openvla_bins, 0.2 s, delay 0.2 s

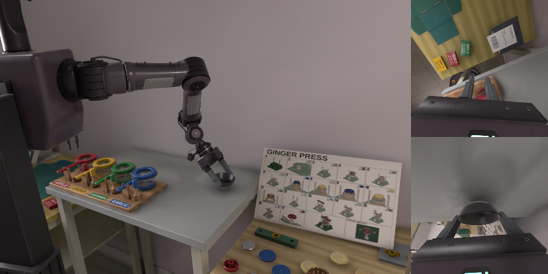R 74 163 1292, 57 82 -2, 48 -32 81, 89. L -636 44 1571, 6 94 33, 88 -21 42, 24. Base. Camera 636, -7 -94 -33

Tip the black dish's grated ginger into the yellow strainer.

129 130 128 127 129 127 255 128 128 128 128 128 128 55 128 128 128
